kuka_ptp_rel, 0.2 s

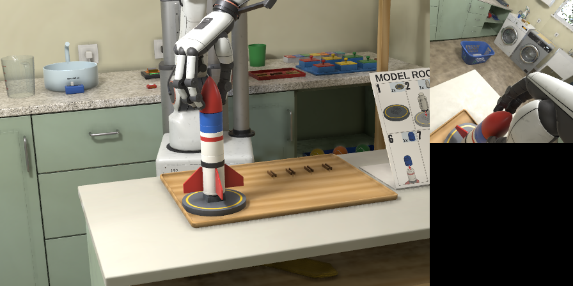R joints -18 10 83 -61 89 53, 653 69 259, 4 4 -100, 57 -82 -1, 40, tips 22 33 176, 34 96 178, 9 94 178, -14 61 79, -31 59 72. Torso joints 368. Base. Camera 2207 110 602, -96 -2 -28, -1 100 -3

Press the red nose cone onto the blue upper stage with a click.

PTP_REL {A1 -0.03, A2 -0.02, A3 0.57, A4 0.12, A5 -0.55, A6 0.57}
GRIP(24.9)
SET_thumb({thumb_x 0.6, thumb_y 4.0, thumb_z -3.0})
SET_index({index_x -0.4, index_y -1.6, index_z -1.0})
SET_middle({middle_x -0.3, middle_y -1.1, middle_z -1.1})
